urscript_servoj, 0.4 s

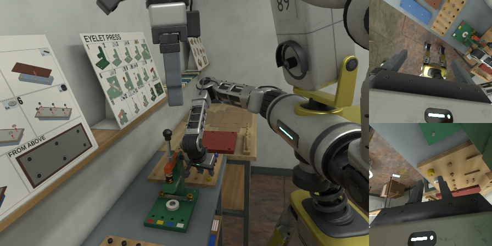R joints 101 51 -127 123 87 -93 12, 288 -296 894, -27 -44 -86, 86 -51 0, 37. L joints 161 18 -131 70 -28 108 -143, 377 148 1347, 0 0 -100, 0 -100 0, 110. Torso joints 427. Base. Camera 370 530 1429, -1 -94 -35, -100 4 -8
servoj([1.7676, 0.8819, -2.2126, 2.1534, 1.5257, -1.6240, 0.2129]) # right
rq_move(170) # right
servoj([2.8098, 0.3158, -2.2842, 1.2223, -0.4815, 1.8901, -2.4980]) # left
rq_move(0) # left
set_torso([0.427])
set_base([0.000, 0.000, 0.0000])

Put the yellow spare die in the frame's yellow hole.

servoj([1.7386, 0.8665, -2.2325, 2.1465, 1.4768, -1.6121, 0.1938]) # right
servoj([2.8093, 0.3160, -2.2842, 1.2208, -0.4812, 1.8914, -2.4983]) # left
set_base([0.000, 0.000, -0.0004])
